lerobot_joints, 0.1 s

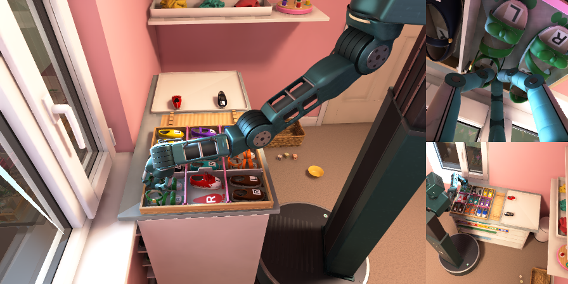R joints -33 50 42 -47 -93 -63, 627 224 49, 33 0 -95, -18 98 -6, 4, tips 0 -13 152, 8 5 151, -8 5 151. Torso joints 569. Base. Camera 280 766 758, 19 -74 -65, -97 -25 -1
{"j1.pos": -32.5, "j2.pos": 49.7, "j3.pos": 42.0, "j4.pos": -46.8, "j5.pos": -93.1, "j6.pos": -63.4, "grip.pos": 3, "thumb_x.pos": 0.0, "thumb_y.pos": -13.1, "thumb_z.pos": 152.2, "index_x.pos": 7.9, "index_y.pos": 4.6, "index_z.pos": 151.4, "middle_x.pos": -8.0, "middle_y.pos": 4.6, "middle_z.pos": 151.2, "t1.pos": 569.4, "forward.pos": 0.0, "left.pos": 0.0, "turn_left.pos": 0.0}

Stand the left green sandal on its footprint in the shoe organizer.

{"j1.pos": -32.5, "j2.pos": 49.7, "j3.pos": 41.9, "j4.pos": -46.8, "j5.pos": -93.1, "j6.pos": -63.4, "grip.pos": 6, "thumb_x.pos": 0.0, "thumb_y.pos": -15.1, "thumb_z.pos": 151.2, "index_x.pos": 10.9, "index_y.pos": 6.6, "index_z.pos": 151.4, "middle_x.pos": -11.0, "middle_y.pos": 6.6, "middle_z.pos": 151.2, "t1.pos": 569.3, "forward.pos": 0.0, "left.pos": 0.0, "turn_left.pos": 0.0}
